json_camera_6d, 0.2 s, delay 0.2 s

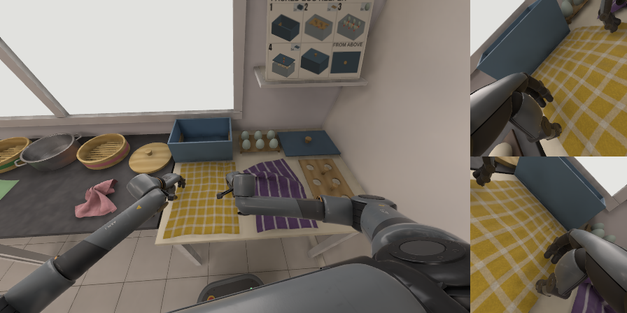R -12 154 734, 1 68 73, -28 -70 65, 43, tips 17 17 123, 26 77 124, 6 76 124, -13 40 67. L -263 160 725, 0 68 74, -22 72 -66, 43, tips 17 -17 123, 26 -77 124, 6 -76 124, -13 -40 67. Base. Camera 1458, 0 -67 -74
{"right": {"position": [-0.012, 0.154, 0.734], "rotation": [-0.961, 0.210, -0.182, -0.277, -0.704, 0.653], "gripper": 0.043, "thumb": [0.017, 0.017, 0.123], "index": [0.026, 0.077, 0.124], "middle": [0.006, 0.076, 0.124], "ring": [-0.013, 0.040, 0.067]}, "left": {"position": [-0.263, 0.160, 0.725], "rotation": [0.975, 0.162, -0.154, -0.223, 0.718, -0.659], "gripper": 0.043, "thumb": [0.017, -0.017, 0.123], "index": [0.026, -0.077, 0.124], "middle": [0.006, -0.076, 0.124], "ring": [-0.013, -0.040, 0.067]}, "base": [0.000, 0.000, 0.000]}

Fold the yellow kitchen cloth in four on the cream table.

{"right": {"position": [-0.012, 0.166, 0.747], "rotation": [-0.961, 0.208, -0.183, -0.277, -0.706, 0.652], "gripper": 0.043, "thumb": [0.017, 0.017, 0.123], "index": [0.026, 0.077, 0.124], "middle": [0.006, 0.077, 0.124], "ring": [-0.013, 0.040, 0.066]}, "left": {"position": [-0.263, 0.173, 0.738], "rotation": [0.975, 0.162, -0.152, -0.222, 0.719, -0.658], "gripper": 0.043, "thumb": [0.017, -0.017, 0.123], "index": [0.026, -0.077, 0.124], "middle": [0.006, -0.077, 0.124], "ring": [-0.013, -0.040, 0.067]}, "base": [0.000, 0.000, 0.000]}
